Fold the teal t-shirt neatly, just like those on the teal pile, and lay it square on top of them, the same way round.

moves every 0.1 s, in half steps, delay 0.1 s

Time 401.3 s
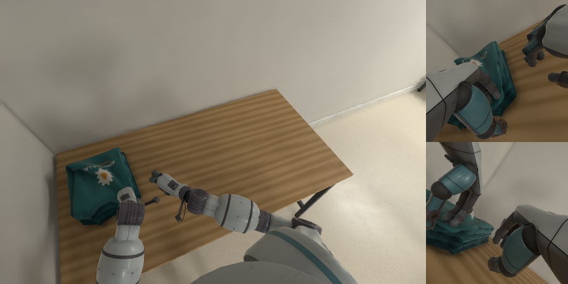C554 R444750363446575539439434544031t521532653i530583654m506583654e601732302 L421753338497600504564505424048t521476653i530407654m506408654e427742209

L484464487500498497500
L470454486i500502500e475488505
L457450487500498497500e467484507
L446450489500498497500i500500501
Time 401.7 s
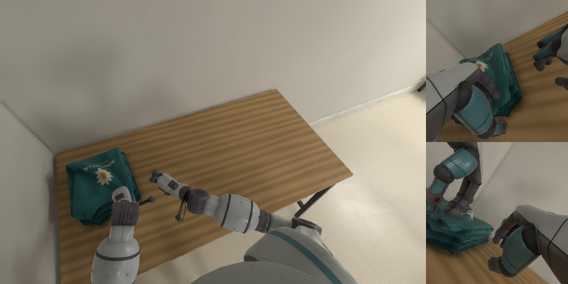C554 R444750363446575539439434544031t521532653i530583654m506583654e601732302 L418746336498600504565505424048t521476653i530408654m506408654e425741210

L443456491499498496500i500499500
L438456495499496496500
L435458498
L433462499500498497500
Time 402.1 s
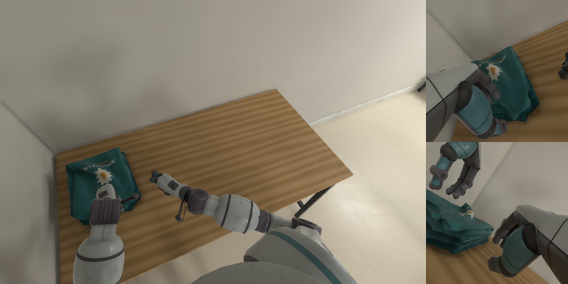C554 R444750363446575539439434544031t521532653i530583654m506583654e601732302 L406736334501600504567503425048t521476653i530408654m506408654e418738212

L432466500500498497500
L432468503500496497500
L431470506
L430474507500498497500
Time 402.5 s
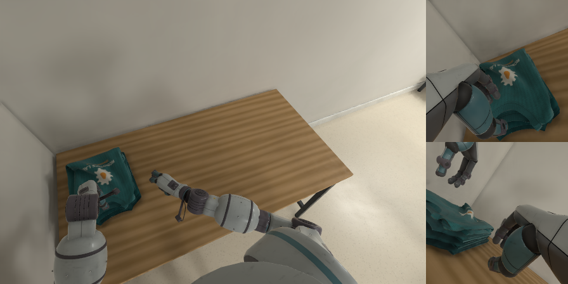C554 R444750363446575539439434544031t521532653i530583654m506583654e601732302 L393729335503600504568501427048t521476653i530408654m506408654e411734215

L431478509500498497500
L441484508
L452488509502498499500
L464492507
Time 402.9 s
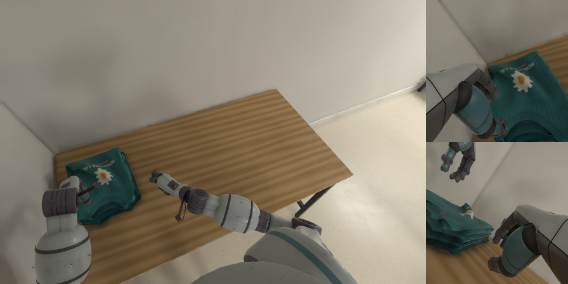C554 R444750363446575539439434544031t521532653i530583654m506583654e601732302 L379724336504600504569500428048t521476653i530408654m506408654e405729218

R500500500 L475494505500498500500
L488498502
L496500501
hold
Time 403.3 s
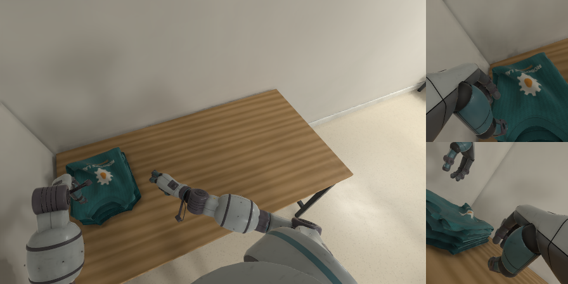C554 R444750363446575539439434544031t521532653i530583654m506583654e601732302 L374723338505600504570499428048t521476653i530408654m506408654e403728219

hold
R497494503499500498500t500499500i500501500m500502500
R495488507497500497500t500495500i500505500m500505500
R491482511495502494500t500492500i500508500m500508500
R485478516492502494500t500491500i500508500m500508500
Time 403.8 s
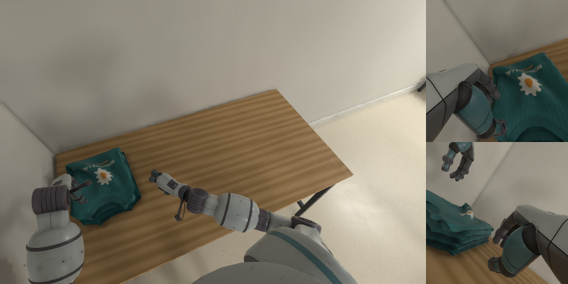C554 R444749364447576538439435544033t521531653i530585654m506585654e600732304 L373723338505600504570500428048t521476653i530408654m506408654e403728219

R476472518491502492500
R470470523489502491500
R461470525487502488500i500501500
R455470531485502486500
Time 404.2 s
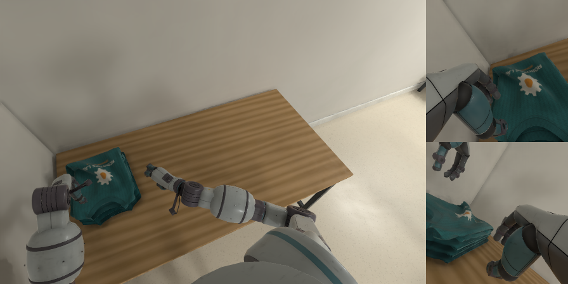C554 R439744367452580534436441549049t521523653i530592654m506593654e595728315 L373723338505600504570500428048t521476653i530408654m506408654e403728219

R449470530484502485500
R448474529484502485500e428472567
R445478528485502486500e424474559
R445482528485502486500e422476551
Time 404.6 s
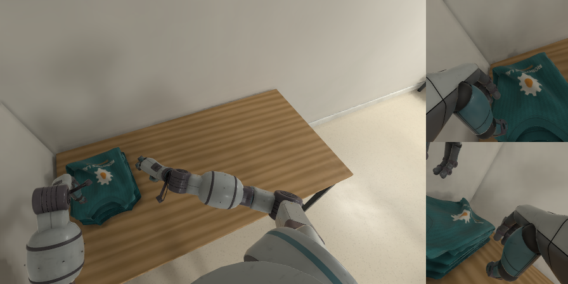C554 R430739373461588526432453556050t521522653i530593654m506593654e582722329 L373723338505600504570500428048t521476653i530408654m506408654e403728219

R444484530485504486500e419476543
R442486528485504486500
R442490528485502486500
R441496527485502486500
